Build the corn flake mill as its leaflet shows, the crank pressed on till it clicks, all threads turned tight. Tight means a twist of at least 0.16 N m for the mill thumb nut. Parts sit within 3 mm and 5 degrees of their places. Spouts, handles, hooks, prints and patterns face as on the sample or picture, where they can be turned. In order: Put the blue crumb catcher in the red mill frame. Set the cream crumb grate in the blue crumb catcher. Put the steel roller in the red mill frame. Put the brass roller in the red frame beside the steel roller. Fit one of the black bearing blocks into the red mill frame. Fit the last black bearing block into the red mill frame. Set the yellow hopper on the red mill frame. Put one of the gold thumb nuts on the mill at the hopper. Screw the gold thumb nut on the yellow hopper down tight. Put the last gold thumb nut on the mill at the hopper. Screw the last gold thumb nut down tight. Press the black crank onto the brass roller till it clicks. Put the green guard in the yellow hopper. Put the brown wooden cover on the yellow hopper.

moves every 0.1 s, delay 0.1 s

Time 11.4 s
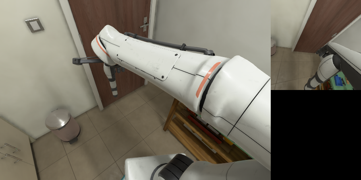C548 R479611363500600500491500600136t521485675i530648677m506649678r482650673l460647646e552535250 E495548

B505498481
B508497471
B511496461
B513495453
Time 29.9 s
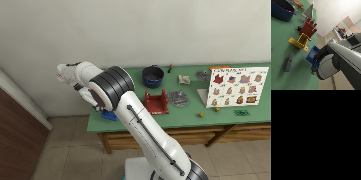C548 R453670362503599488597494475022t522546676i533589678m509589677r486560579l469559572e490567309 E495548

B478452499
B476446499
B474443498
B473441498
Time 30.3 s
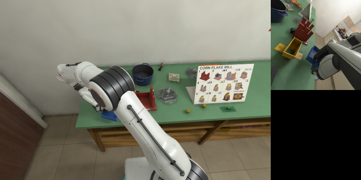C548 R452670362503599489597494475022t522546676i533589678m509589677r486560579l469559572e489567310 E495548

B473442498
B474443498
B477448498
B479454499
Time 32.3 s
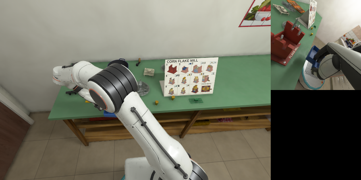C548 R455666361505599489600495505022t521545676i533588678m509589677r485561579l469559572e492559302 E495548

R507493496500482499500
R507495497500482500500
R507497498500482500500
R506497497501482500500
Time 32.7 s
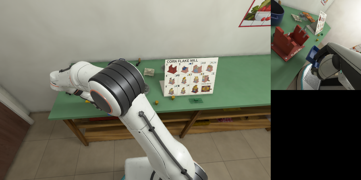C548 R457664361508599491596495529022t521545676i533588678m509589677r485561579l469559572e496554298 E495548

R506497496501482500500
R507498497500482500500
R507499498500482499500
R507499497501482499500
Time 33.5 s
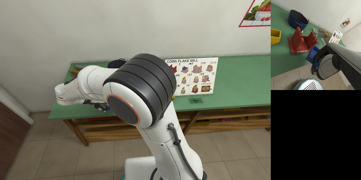C548 R462664359511599497563495578022t521545676i533588678m509589677r485561579l469559572e510542285 E495548

R507500497501482500500
R508501497500482500500
R507502497500482500500
R507504497500482501500
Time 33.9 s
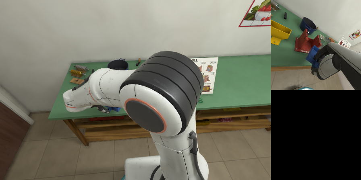C548 R465665358512599500542495591022t521545676i533588678m509589677r485561579l469559572e516539281 E495548

R507507497500482501500
R508509497501482500500
R507512498501482500500
R507515499500483501500
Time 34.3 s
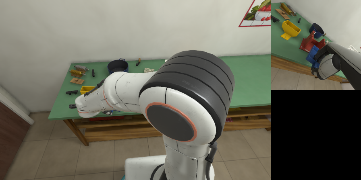C548 R467668358512599503515495599022t521545676i533588678m509589677r485561579l469559572e522536277 E495548

R506517501500485501500
R506519504501488501500
R504519507500493500500
R502517509500497500500
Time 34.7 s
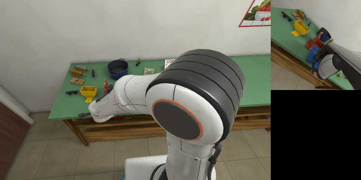C548 R469676358510599506492495600022t521545676i533588678m509589677r485561579l469559572e524536278 E495548

R500511509
R501506506
R501502503
hold
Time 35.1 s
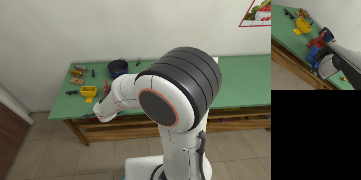C548 R470682362511599506489495599022t521545676i533588678m509589677r485561579l469559572e520538283 E495548

hold
R501499500501500501500
hold
hold
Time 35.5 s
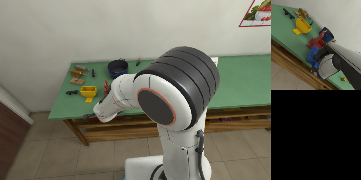C548 R470682362510599506489495599022t521545676i533588678m509589677r485561579l469559572e520538283 E495548

hold
R501499500
R500499502501501500500
R500500503502502500500
R500501504
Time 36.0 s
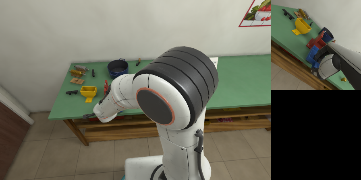C548 R469682363510599507490494599022t521545676i533588678m509589677r485561579l469559572e519538283 E495548

R500501505501501500500
R500499505
R500499505
R501499505
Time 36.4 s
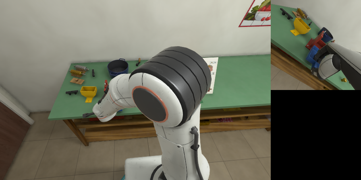C548 R469682365510599508491493599022t521545676i533588678m509589677r485561579l469559572e518539285 E495548

R501499506
R501499506501500501500
R500499506t504527491i499487496
R500499505
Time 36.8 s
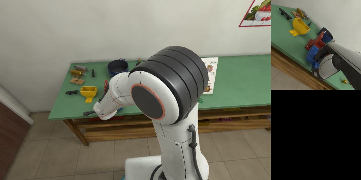C548 R469683368510599509491492599022t518545676i533586677m509589677r485561579l469559572e517539287 E495548

R499498506
R501499499t507528491i498491497
R501499497
Rt508529491
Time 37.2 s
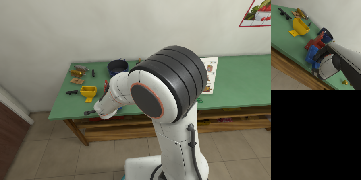C548 R469683368510599509491492599022t518544676i534586677m509589677r485561579l469559572e517540287 E495548

hold
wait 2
R500498499t508529490i498490496
R500498498
R501498495
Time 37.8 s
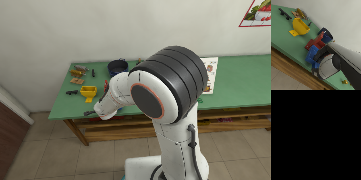C548 R469683368509599509491492599022t519544676i534586677m509589677r485561579l469559572e517539286 E495548

R501498493500501500500
R502497491
R502498491
R502499493
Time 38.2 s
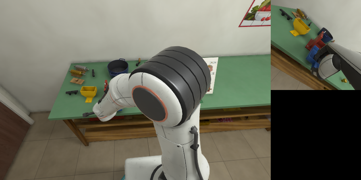C548 R469682365510599509492492599022t522545676i533589678m509588677r485561579l469559572e518539285 E495548

R501499496t503527491i498486496
hold
hold
hold
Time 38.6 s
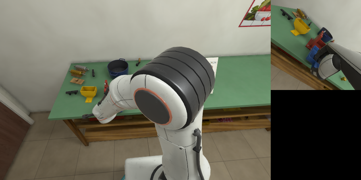C548 R469682363510599509492492599022t523545676i533589678m509588677r485561579l469559572e518538284 E495548

R501499500500499500500
hold
R501500501499498499500
R502500502499497499500
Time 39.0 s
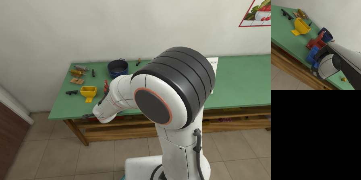C548 R469682363510599508490493599022t523545676i533589678m509588677r485561579l469559572e519538284 E495548

R502500503499497500500
R501499504
R500499505
R500499505
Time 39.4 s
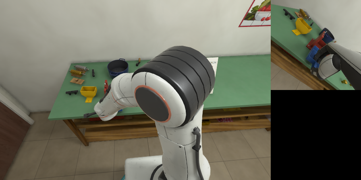C548 R469682365510599507487494599022t523545676i533589678m509588677r485561579l469559572e519539285 E495548

R501499505t502527491
R501499505
R500499505
R500498506
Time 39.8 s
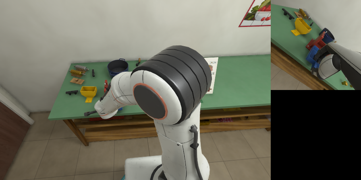C548 R469683367510599507487494599022t521545676i533587678m509588677r485561579l469559572e518539286 E495548

R500498506
R501499500i499490496
hold
Rt507529490
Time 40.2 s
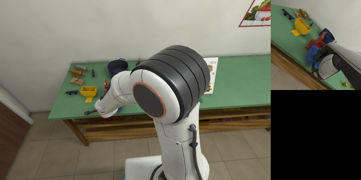C548 R469682368510599507487494599022t519544676i534586677m509588677r485561579l469559572e518539287 E495548

hold
hold
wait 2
R501498499
R501498498
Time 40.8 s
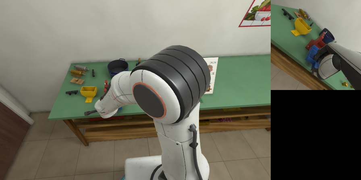C548 R469682368510599507487494599022t520544676i534587677m509588677r485561579l469559572e518539286 E495548

R501499496
R502499495
R502498493
R501498492
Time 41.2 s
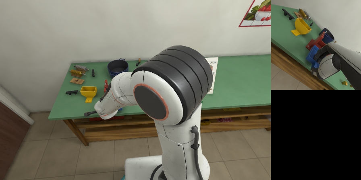C548 R469682366510599507487494599022t522545676i534588677m509588677r485561579l469559572e519539286 E495548

R501498492
R502498494
R502499496
R501499497
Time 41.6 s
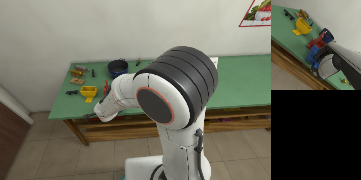C548 R469682363510599507487494599022t522545676i534588677m509588677r485561579l469559572e520538284 E495548

hold
hold
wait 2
R501500501500501499500
R501500502
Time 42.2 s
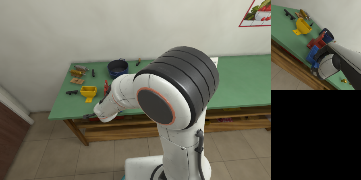C548 R469682363510599507487494599022t522545676i534588677m509588677r485561579l469559572e519538284 E495548

R500500502499502500500
R501500503500502500500
R501500504
R501500505
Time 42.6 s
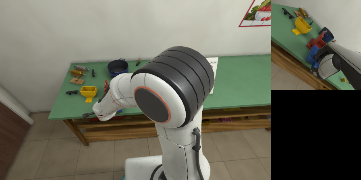C548 R469682364511599506490495599022t522545676i534588677m509588677r485561579l469559572e518539285 E495548

R500499505
R500499505
R501499505
R501499505
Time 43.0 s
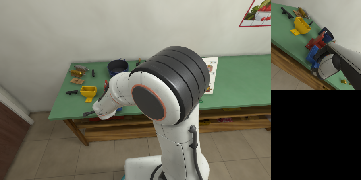C548 R469682366512599507490495599022t522545676i534588677m509588677r485561579l469559572e518539286 E495548

R500498506
R501499499
R501499497
hold
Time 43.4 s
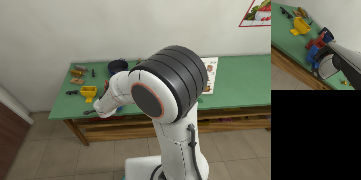C548 R469683367512599507489495599022t521545676i534587677m509588677r485561579l469559572e518539286 E495548

hold
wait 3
R501498500500501500500
hold
R502499500499500500500
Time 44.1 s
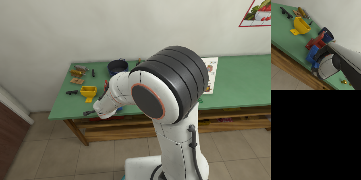C548 R469682367512599506490495599022t521545676i534587677m509588677r485561579l469559572e517539286 E495548

R503499501
R504499501
R503499502
R501499503500501500500
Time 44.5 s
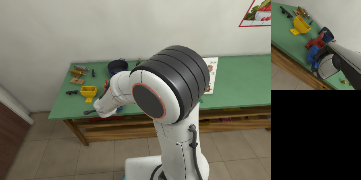C548 R470682367512599506490496599022t521545676i534587677m509588677r485561579l469559572e518539286 E495548

R500499505500502500500
R499499507
R498499508
R501498498t509529490i498492498
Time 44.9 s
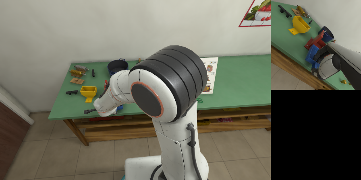C548 R470683369512599505491496600022t519544676i534585676m509588677r485561579l469559572e517540288 E495548

hold
hold
R500499501
hold
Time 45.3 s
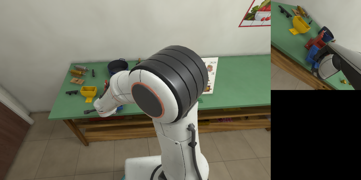C548 R470683368512599505491496599022t520544676i534586677m509588677r485561579l469559572e518539287 E495548

hold
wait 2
R500499501500502500500
hold
hold
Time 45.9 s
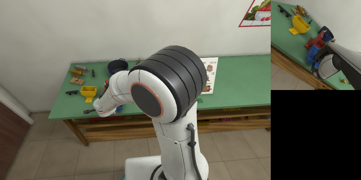C548 R470683368512599505492496600022t520544676i533586677m509588677r485561579l469559572e517540287 E495548

R500498500t508530490
hold
R501499499
R502499499
R502499499
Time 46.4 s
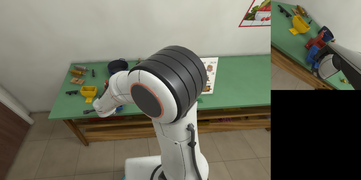C548 R470683367512599505492496600022t521544676i534586677m509588677r485561579l469559572e517540287 E495548

R502499499
hold
R502499500i498489496
hold
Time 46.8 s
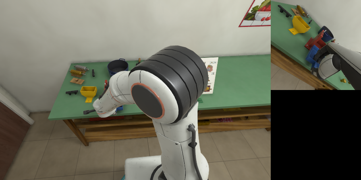C548 R470683367512599505492496600022t522545676i534587678m509588677r485561579l469559572e518539287 E495548

hold
hold
R501499500
R501499501501500500500
R501499503501500501500
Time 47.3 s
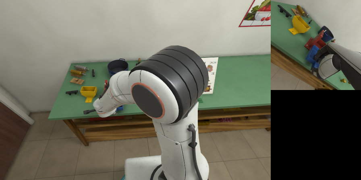C548 R470682367512599505492496600022t522545676i534587677m509588677r485561579l469559572e518539287 E495548

R500499504
R500499504501500501500
R500499504
R500499505
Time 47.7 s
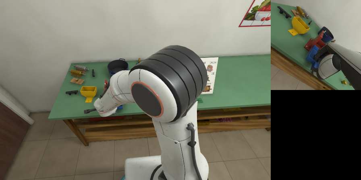C548 R470683369511599506491495599022t522545676i534588677m509588677r485561579l469559572e518540287 E495548

R500499505
R500499505
R500499505
R500499505
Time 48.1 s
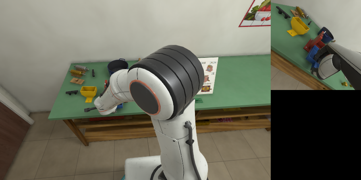C548 R469683372511599506491495599022t523545676i534588677m509588677r485561579l469559572e517540288 E495548

R500499505
R500498505
R501498505501500501500t504528490
R501499504
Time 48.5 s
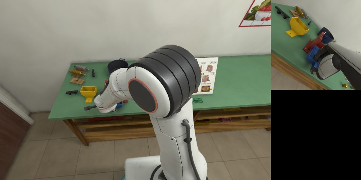C548 R469682374511599506491495599022t523545676i534588677m509588677r485561579l469559572e516541290 E495548

R501500504500500500500
R500499505
R500498505
R501498505
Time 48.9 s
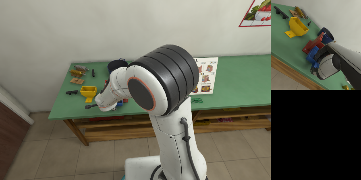C548 R469683376510599506491495599022t523545676i534588677m509588677r485561579l469559572e516541291 E495548

R501499505
R501499505
R501499505
R501499505
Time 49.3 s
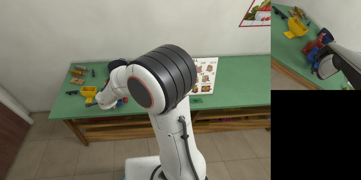C548 R468683379511599506491495599022t523545676i534588677m509588677r485561579l469559572e516542292 E495548

R500499505
R500499505
R501499504t503528490i499488496
R501499504
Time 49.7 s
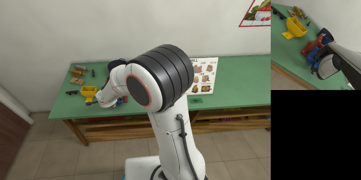C548 R468683381510599506491495599022t522545676i534588677m509588677r485561579l469559572e515542293 E495548

R500499504
R500500504
R500500504
R501500503
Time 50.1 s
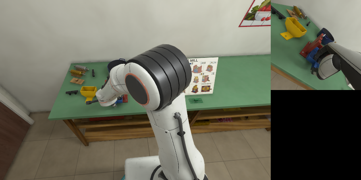C548 R468683383511599506491495599022t522545676i534588677m509588677r485561579l469559572e515543295 E495548

R501500501
R501500500
hold
hold
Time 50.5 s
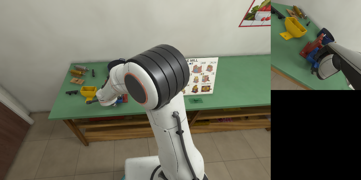C548 R468684384511599506491495599022t522545676i534588677m509588677r485561579l469559572e514544295 E495548

Rt501521494i498491498m499489496
Rt500507498i499497499m500496499
Rt500499500i500501500m500501500
Rt500499500
Rt500499500i500502500m500502500
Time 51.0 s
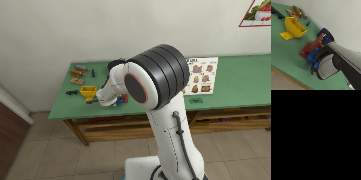C548 R468684384510599506491495599026t522543676i534590678m509590678r485561579l469559572e514544295 E495548

Rt500498500i500502500m500502500
Rt500494500i500506500m500506500r500499502l500499502
Rt500491500i500508500m500508500
Rm500507500r500497508l501497507
Rr500498506l501499504
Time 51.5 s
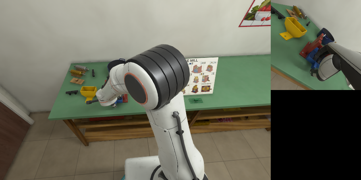C548 R468683384510599507491494599040t522536676i534597678m509597678r485560582l468558574e514544295 E495548

Rl501498507
Rt499499500r500500503l501499506
Rr500500503
R501499499502500500500r500500503
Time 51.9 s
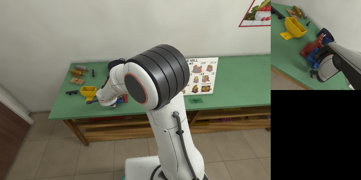C548 R468683384510599507491494599044t522533676i534599678m509600678r486558588l469556582e514543295 E495548

R501498499504500500500r500500503l501500501
R501497497508500500500r500500503
R502496497512500500500
R501496496516500500500r500499502
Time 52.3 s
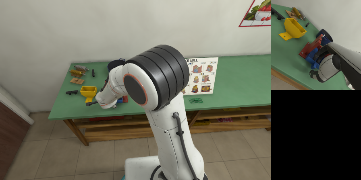C548 R468683384511598515491486599045t521533676i534599678m509600678r486558592l470556584e513543294 E495548

R500496496517501501500
R500497496517501501500
R501497497517500501500
R501498498514500500500
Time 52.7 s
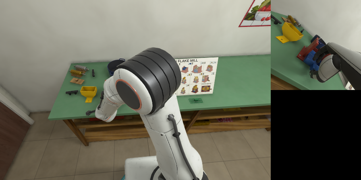C548 R468681384510593536492465593045t521533676i534599678m509600678r486557594l470556584e509545293 E495548

R500498501510500500500
R500499505506500500500
R501500508503500500500
R501499510
